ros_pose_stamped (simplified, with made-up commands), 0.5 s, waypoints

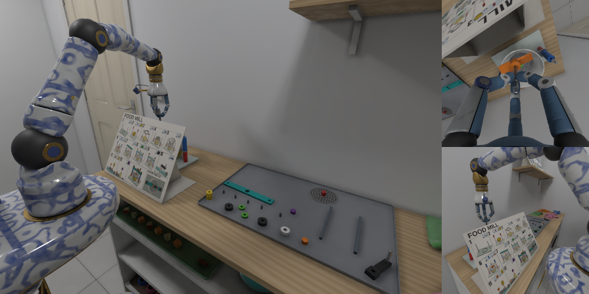R 563 144 259, 0 0 -100, 86 51 0, 4, tips 0 -10 146, 9 5 146, -9 5 146. Base. Camera -93 -669 504, 76 53 -38, 57 -82 0
pose: {position: {x: 0.5632, y: 0.1442, z: 0.2592}, orientation: {x: -0.493, y: -0.870, z: 0.000, w: 0.001}}
gripper: {position: 0.0040}
thumb: {thumb_x: 0.0000, thumb_y: -0.0096, thumb_z: 0.1460}
index: {index_x: 0.0089, index_y: 0.0049, index_z: 0.1461}
middle: {middle_x: -0.0090, middle_y: 0.0050, middle_z: 0.1462}
base: {forward: 0.0000, left: 0.0000, turn_left: 0.000}

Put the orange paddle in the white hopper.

pose: {position: {x: 0.5979, y: 0.1472, z: 0.2150}, orientation: {x: -0.493, y: -0.870, z: 0.000, w: 0.001}}
gripper: {position: 0.0006}
thumb: {thumb_x: 0.0000, thumb_y: 0.0036, thumb_z: 0.1388}
index: {index_x: -0.0091, index_y: -0.0050, index_z: 0.1341}
middle: {middle_x: 0.0099, middle_y: -0.0050, middle_z: 0.1333}
